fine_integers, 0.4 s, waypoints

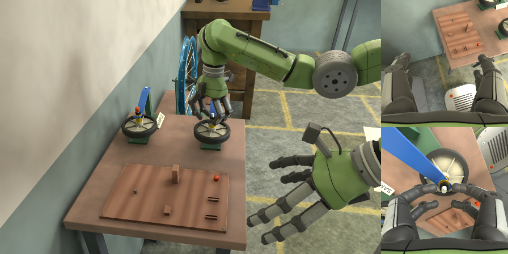R 492 -248 854, 5 7 -100, -82 57 0, 24, tips 18 -20 131, 18 20 131, -18 20 130, -18 -20 131. L 341 133 956, 69 -17 -70, -28 -96 -5, 126, tips 18 74 147, 18 -74 147, -18 -74 147, -18 74 147. Base. Camera 420 490 1333, 14 -82 -56, -99 -17 -1
49223,-24806,85402,-14173,27221,599,2434,1803,-1992,13099,1842,2043,13075,-1842,2005,13021,-1842,-2014,13052,34106,13341,95644,28044,-4370,11810,12610,1842,7399,14658,1842,-7409,14653,-1842,-7409,14653,-1842,7407,14654,0,0,0

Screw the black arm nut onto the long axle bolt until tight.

47803,-24495,85405,-24052,19399,974,1333,1807,-1497,13097,1842,1366,13079,-1842,1290,13075,-1842,-1340,13056,34107,13348,95692,28035,-4373,11845,12610,1842,7402,14656,1842,-7410,14652,-1842,-7410,14652,-1842,7410,14652,-4,-6,0
